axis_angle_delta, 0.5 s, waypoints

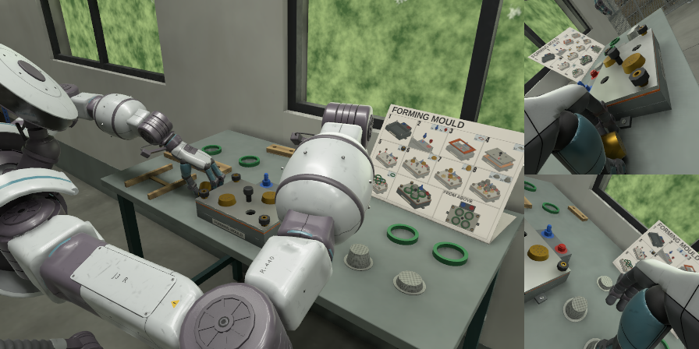R 699 -427 1036, 1 0 -100, 87 50 1, 58, tips 21 19 153, 34 97 155, 9 97 155. L 615 70 889, 15 -6 -99, -61 78 -14, 40, tips 22 -28 153, 34 -87 154, 9 -91 155. Base. Camera 37 -964 1511, 56 70 -44, 78 -63 -3

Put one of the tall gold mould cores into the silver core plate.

right position: 0.0 0.0 0.0; gripper: 5.8; thumb: 0.0 0.0 0.0; index: 0.0 0.1 0.0; middle: 0.0 0.0 0.0
left position: 0.5 1.6 2.9; rotation: 0.00 0.01 1.00 7.3; gripper: 2.6; thumb: 0.1 -2.2 -0.5; index: -0.1 1.0 -0.2; middle: -0.1 1.3 -0.3
base: 0.0 0.0 0.0
